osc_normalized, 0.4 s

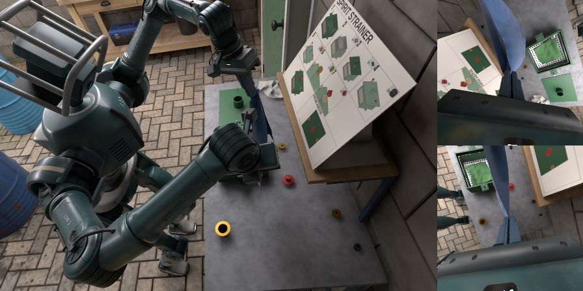R 554 -154 409, 19 40 -90, 97 7 24, 2. L 522 63 460, 35 -8 -93, -76 56 -33, 2. Base. Camera 571 -500 928, -19 61 -77, 98 13 -13

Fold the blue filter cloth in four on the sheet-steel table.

[0.132, -0.436, 0.032, -0.344, -0.045, 0.039, 1.00, 0.070, -0.387, -0.237, -0.075, -0.066, 0.088, 1.00, 0.000, 0.000, 0.000]
